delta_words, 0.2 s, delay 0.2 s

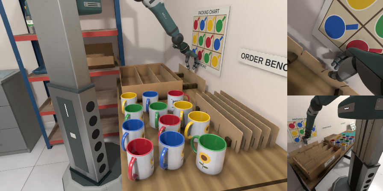R 323 330 1191, 1 100 4, 99 -1 16, 17, tips 15 30 124, 21 64 125, 4 60 125. Base. Camera 442, -2 41 91, 100 5 0

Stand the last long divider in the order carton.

R right 4 down 24 away 2 tipaway 0 close 6t500504500i500495500m500498501 B500500500
